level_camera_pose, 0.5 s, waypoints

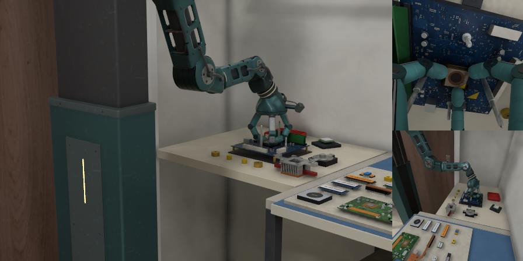R 221 468 1817, 0 100 0, -89 0 -45, 33, tips 0 -24 137, 22 13 136, -22 12 136. Base. Camera 496, 0 23 97, 100 1 0
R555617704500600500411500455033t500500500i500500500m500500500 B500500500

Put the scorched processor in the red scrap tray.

R555614704500600499411500455029t500501498i497499498m503499498
